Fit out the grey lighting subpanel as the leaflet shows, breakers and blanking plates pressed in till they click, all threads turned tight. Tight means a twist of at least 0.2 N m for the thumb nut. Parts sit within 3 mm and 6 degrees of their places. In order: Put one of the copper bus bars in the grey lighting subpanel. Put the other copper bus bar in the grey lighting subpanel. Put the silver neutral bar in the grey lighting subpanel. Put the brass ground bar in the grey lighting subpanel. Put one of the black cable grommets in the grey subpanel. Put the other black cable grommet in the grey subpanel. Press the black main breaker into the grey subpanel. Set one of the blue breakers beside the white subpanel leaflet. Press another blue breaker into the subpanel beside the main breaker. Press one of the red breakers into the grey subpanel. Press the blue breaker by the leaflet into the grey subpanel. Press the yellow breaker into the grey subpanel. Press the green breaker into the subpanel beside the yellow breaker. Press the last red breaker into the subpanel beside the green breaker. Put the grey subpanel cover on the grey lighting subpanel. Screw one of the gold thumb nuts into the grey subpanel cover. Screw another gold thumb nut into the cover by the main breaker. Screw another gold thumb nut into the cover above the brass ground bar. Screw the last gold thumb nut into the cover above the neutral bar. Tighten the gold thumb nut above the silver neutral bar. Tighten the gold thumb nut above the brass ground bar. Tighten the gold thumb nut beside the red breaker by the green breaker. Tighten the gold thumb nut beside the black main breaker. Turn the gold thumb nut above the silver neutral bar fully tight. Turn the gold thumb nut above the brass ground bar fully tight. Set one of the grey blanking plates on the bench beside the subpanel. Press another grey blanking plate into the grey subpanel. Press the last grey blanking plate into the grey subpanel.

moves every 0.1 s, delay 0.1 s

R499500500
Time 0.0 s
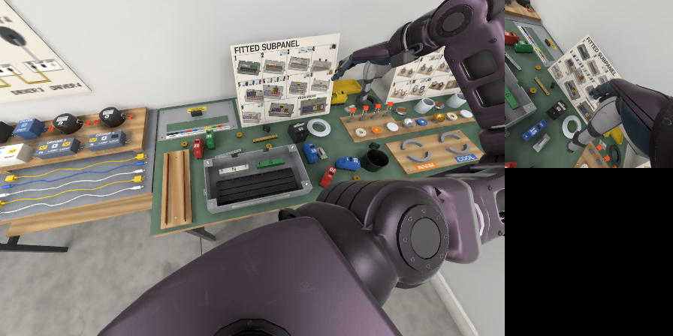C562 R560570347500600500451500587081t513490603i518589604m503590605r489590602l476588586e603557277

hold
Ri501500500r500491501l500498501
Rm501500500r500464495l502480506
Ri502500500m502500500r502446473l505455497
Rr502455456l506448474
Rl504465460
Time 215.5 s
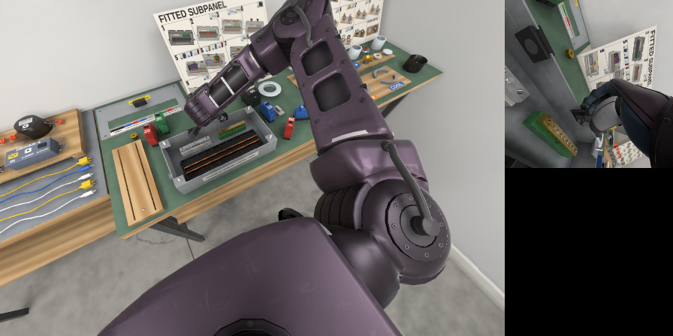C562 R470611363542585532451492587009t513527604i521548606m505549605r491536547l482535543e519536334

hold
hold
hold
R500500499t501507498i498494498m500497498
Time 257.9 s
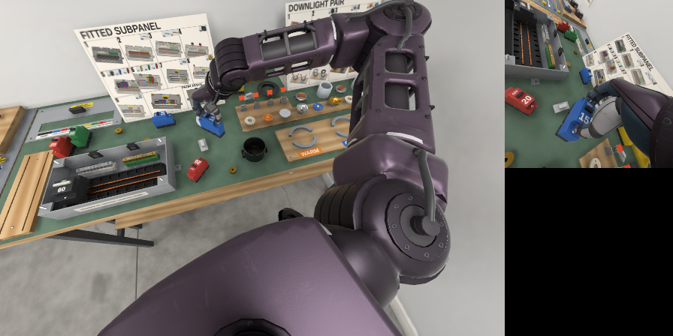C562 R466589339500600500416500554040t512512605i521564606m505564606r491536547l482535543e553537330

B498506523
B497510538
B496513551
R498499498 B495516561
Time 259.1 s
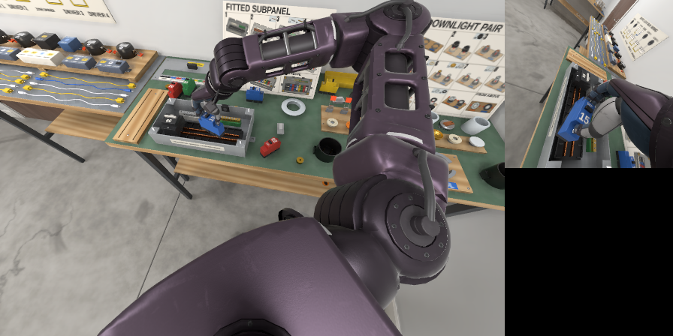C562 R466589339500600500416500554040t512512605i521564606m505564606r491536547l482535543e554537330

B498506524
hold
hold
hold
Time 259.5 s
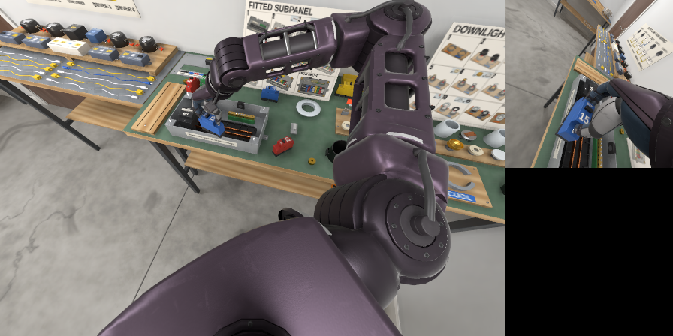C562 R466589339500600500416500554040t512512605i521564606m505564606r491536547l482535543e554537330

hold
hold
R494502506500510500500
R490505514500520500500
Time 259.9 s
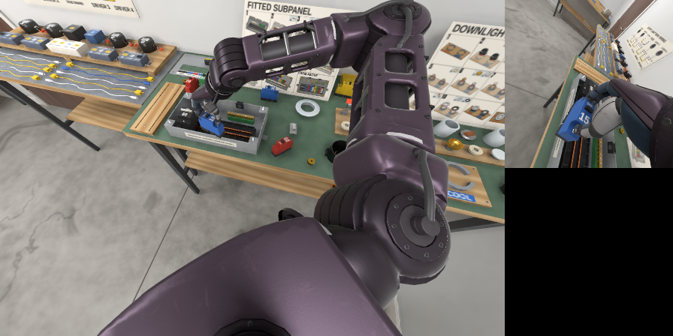C562 R466589340500600500418500557040t512512605i521564606m505564606r491536547l482535543e552537331

R485508520500528500500
R483509522500531500500
R482509523501534500500e460496506
R482509523501534500500e455486503
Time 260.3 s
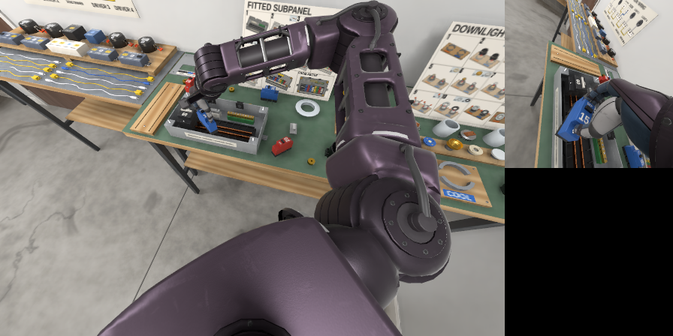C562 R460593349500600499448500585040t512512605i521564606m505564606r491536547l482535543e539538334

R482509523501534500500e450479499
R482509523500534500500e448479495
R483509524501535499500e445481491
R483509523501533500500e445486488
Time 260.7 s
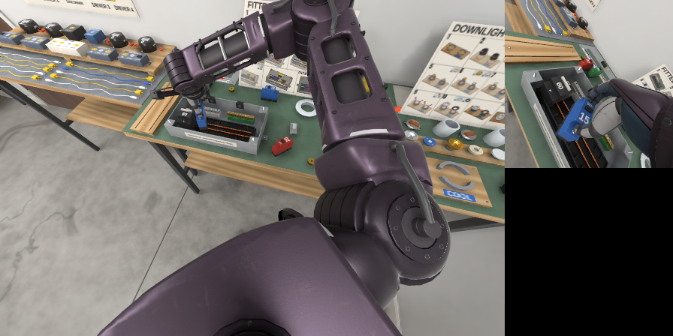C562 R453597359500600499493501600040t512512605i521564606m505564606r491536547l482535543e519530332

R485514520501529500500e450497488
R488519516501523500500
R493520509501514500500
R498517502
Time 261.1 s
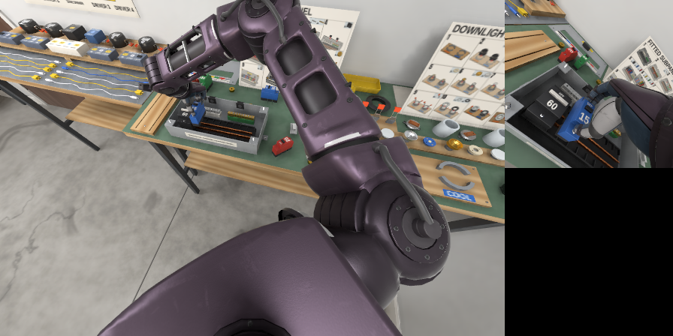C562 R448604366500600500526500597040t512512605i521564606m505564606r491536547l482535543e503533329

R500510499
hold
hold
hold
